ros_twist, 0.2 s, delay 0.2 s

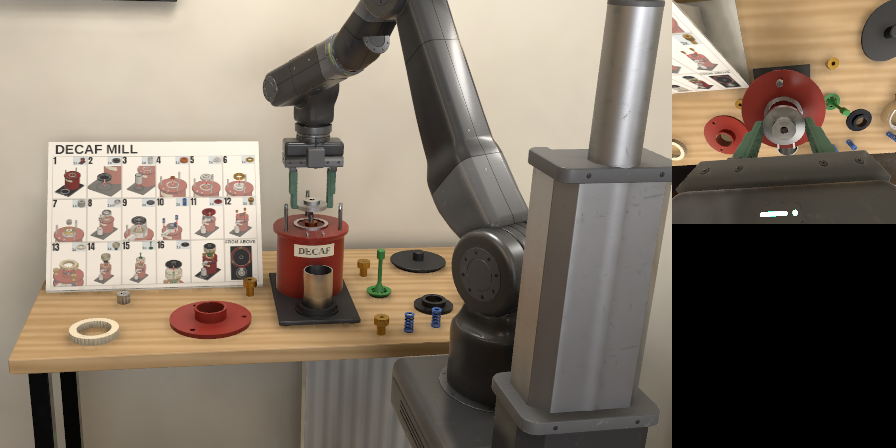R 581 191 189, 0 0 -100, -1 -100 0, 58. Base. Camera -926 435 652, 93 -18 -32, -18 -98 3

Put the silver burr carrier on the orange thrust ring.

twist: {linear: {x: 0.000, y: 0.000, z: -0.023}, angular: {x: 0.00, y: 0.00, z: 0.00}}
gripper: {position: 0.050}
cmd_vel: {linear: {x: 0.000, y: 0.000}, angular: {z: 0.00}}
